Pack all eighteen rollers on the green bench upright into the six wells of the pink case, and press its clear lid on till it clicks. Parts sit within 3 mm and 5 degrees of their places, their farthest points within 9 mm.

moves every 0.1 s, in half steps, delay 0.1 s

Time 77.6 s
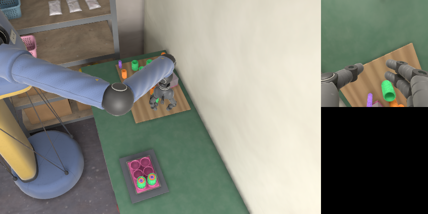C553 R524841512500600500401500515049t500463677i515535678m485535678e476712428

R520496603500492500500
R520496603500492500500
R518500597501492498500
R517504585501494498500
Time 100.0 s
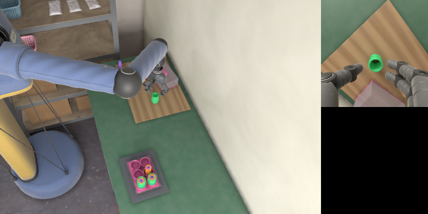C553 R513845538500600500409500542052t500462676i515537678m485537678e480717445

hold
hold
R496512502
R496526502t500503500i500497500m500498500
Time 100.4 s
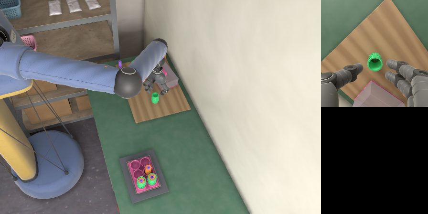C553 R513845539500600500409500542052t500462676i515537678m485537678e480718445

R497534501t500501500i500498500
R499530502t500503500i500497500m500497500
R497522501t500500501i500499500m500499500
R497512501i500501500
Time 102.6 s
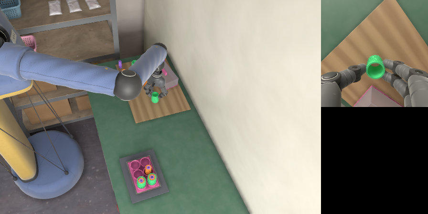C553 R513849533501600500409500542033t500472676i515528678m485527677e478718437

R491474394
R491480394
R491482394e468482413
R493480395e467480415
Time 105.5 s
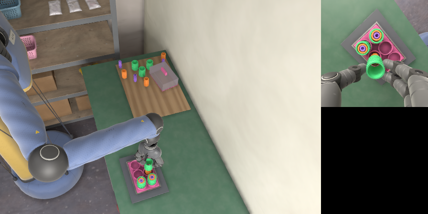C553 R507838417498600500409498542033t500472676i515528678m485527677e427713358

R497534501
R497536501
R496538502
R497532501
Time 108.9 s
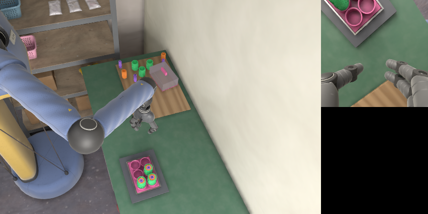C553 R497840475500600500408500540050t500463676i515536678m485536678e454712386

R479498609500502500500e552502576
R478498610e552504580
R476498609e546508582
R477496608e544506582
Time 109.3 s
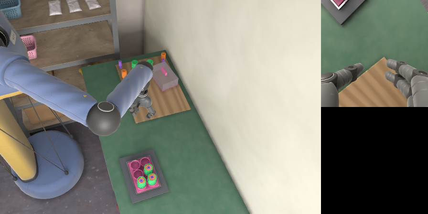C553 R493840499500600499409500541050t500463676i515536678m485536678e466713404

R479496609e539504587
R479496609
R479498609
R479498609
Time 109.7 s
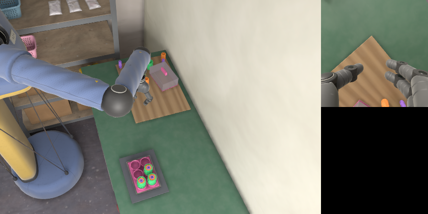C553 R489840523500600499409500541050t500463676i515536678m485536678e475714425

R479498609
R479496609
R477498608e521502601
R477498608e517500604
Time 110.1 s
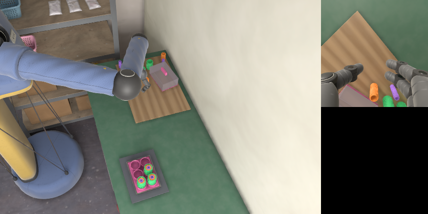C553 R485841547500600499409500541050t500463676i515536678m485536678e480715448

R479496609e512508601
R479498604e506512595
R479504593e502518585
R485506580503502499500e500514570
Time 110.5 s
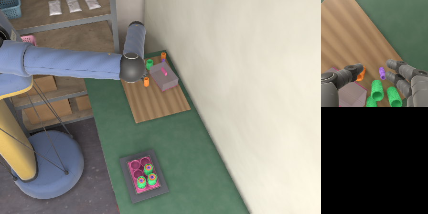C553 R481841569500600499409500541050t500463676i515536678m485536678e482717470

R488520556
R493520535
R494512517
hold
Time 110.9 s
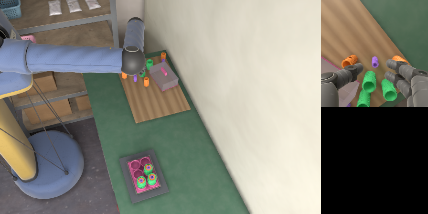C553 R479845578500600500409500542050t500463676i515536678m485536678e481720478

hold
hold
R497510501t500504500i500496500m500496500
R500526500t500511500i500489500m500489500
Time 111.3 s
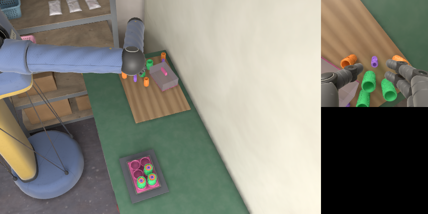C553 R479846578500600500409500541049t500464676i515535678m485535678e481721478

R499534502t500505499i500496499m500496499
R499530502t500501500i500498500m500499500
R497522501t500501500i500499500m500499500
R496512500t500510498i500492499m500492499
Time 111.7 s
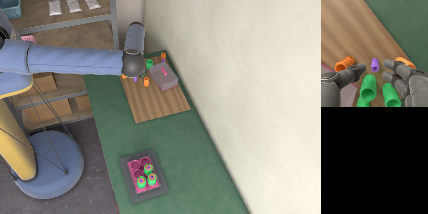C553 R480853578500600500409499541038t500469676i515529678m485530678e481725479

Rt500502500i500497500m500498500
R497498501
R499498502498500499500t500506499i500494499m500495499
Rt500501501i500499501m500498501
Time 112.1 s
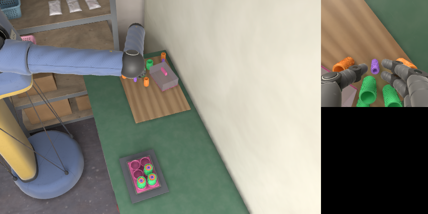C553 R480854578500600500409500541029t500474676i515525678m485526677e481726479

Rt500504499i500497499m500497499
R497496501t500501501i500498501m500499501
Rt500503501i500496501m500497501
Ri500496501
Rt500504500i500495500m500495500
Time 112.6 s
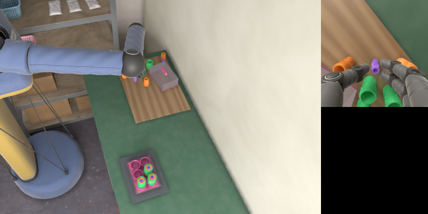C553 R480854578500600500409500541020t500478676i515520679m485522678e481726480

Rt500505500i500494500m500495500
Rt500505500i500494500m500495500
Rt500504500i500494500m500495500
Rt500499500i500494499m500495500
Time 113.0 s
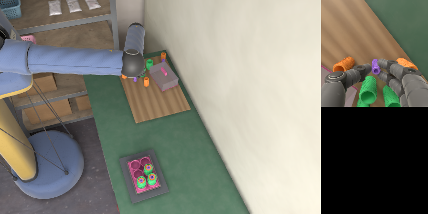C553 R480854578500600500409500541010t500483677i515514679m485517678e481726480

Rt500499500i500493499m500500499
Rt500506498i500496498m500497498
Rt500515495i500493497m500492497
Rt500517493i500492496m500490496
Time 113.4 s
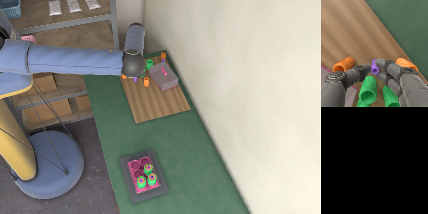C553 R480854578500600500409500541007t500483677i515511678m485515678e481726480

R497494501t500514494i500491496m500489496
R498482492i500490496m500488496
R499470478t500513494i500489495
R500468449
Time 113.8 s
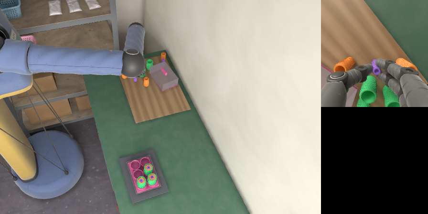C553 R480852577500600500409500541005t500486676i515511678m485515678e481724477

R503474418t500514494m500487495e502478415
R507484399t500515493i500488495e499480401
R509488396t500516493m500485494e494488401
R507492395e490494401
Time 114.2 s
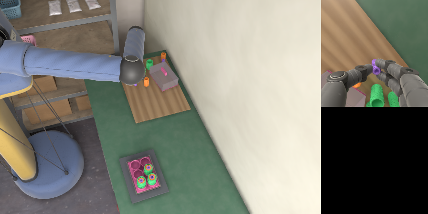C553 R481847558501600500409500541004t500486676i515510678m485515678e481719456

R506494396t500517492i500487494e485496400
R506494396e482494398
R506494396m500485494e476490397
R506492394t500518492m500484494e472496399
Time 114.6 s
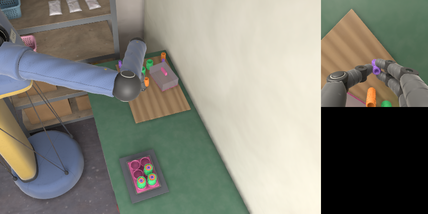C553 R483847535500600500409500541004t500486676i515510678m485515678e477718433

R507490395e469488400
R505498395e464494401
R506490396e459494401
R509488396e456492406
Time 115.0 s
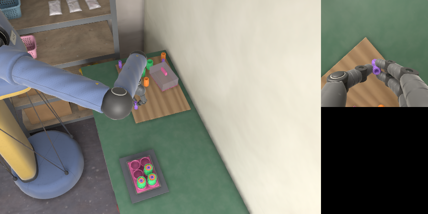C553 R485845511500600500409500541004t500486676i515510678m485515678e469715411

R505496395e452498406
R509490396500500500500e450490412
R507494395
R506492396
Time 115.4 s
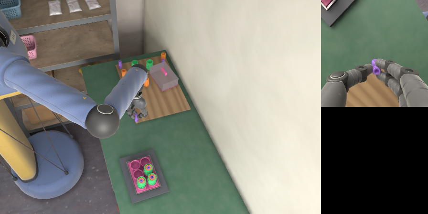C553 R488844487500600501409500541004t500486676i515510678m485515678e458714391

R505492395
R506492396
R507492395e440494429
R507492395
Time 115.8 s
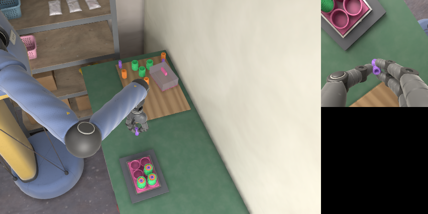C553 R489843464500600501409500541004t500486676i515510678m485515678e444713373

R507492395
R507492395
R506492396
R506492396
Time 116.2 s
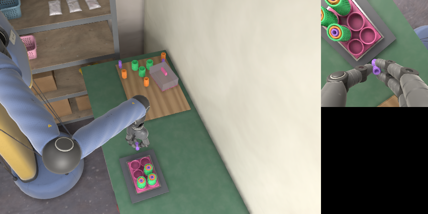C553 R492842440500600501409500541004t500486676i515510678m485515678e429714360

R506494401
R506498413
R504504428
R501512447
